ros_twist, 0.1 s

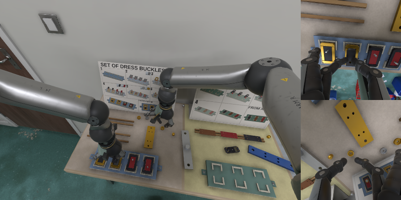R 541 -93 56, 1 1 -100, 66 75 1, 18, tips 0 -19 145, 23 103 129, 0 17 146, -23 102 129. L 377 142 62, 1 0 -100, -20 -98 0, 6, tips 0 10 145, 23 -81 144, 0 -14 147, -23 -87 141. Base. Head -3 49. Camera 134 -4 715, 66 -3 -75, -5 -100 0

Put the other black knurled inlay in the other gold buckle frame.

right_twist: {linear: {x: -0.002, y: 0.004, z: -0.108}, angular: {x: 0.00, y: 0.00, z: 0.00}}
right_gripper: {position: 0.018}
right_thumb: {thumb_x: 0.000, thumb_y: 0.000, thumb_z: 0.000}
right_index: {index_x: 0.000, index_y: 0.000, index_z: 0.000}
right_middle: {middle_x: 0.000, middle_y: 0.000, middle_z: 0.000}
right_ring: {ring_x: 0.000, ring_y: 0.000, ring_z: 0.000}
left_twist: {linear: {x: -0.014, y: -0.007, z: -0.055}, angular: {x: 0.00, y: 0.00, z: 0.00}}
left_gripper: {position: 0.000}
left_thumb: {thumb_x: 0.000, thumb_y: 0.000, thumb_z: 0.000}
left_index: {index_x: 0.000, index_y: 0.000, index_z: 0.000}
left_middle: {middle_x: 0.000, middle_y: 0.000, middle_z: 0.000}
left_ring: {ring_x: 0.000, ring_y: 0.000, ring_z: 0.000}
cmd_vel: {linear: {x: 0.000, y: 0.000}, angular: {z: 0.00}}
head: {pan: 0.00, tilt: 0.00}
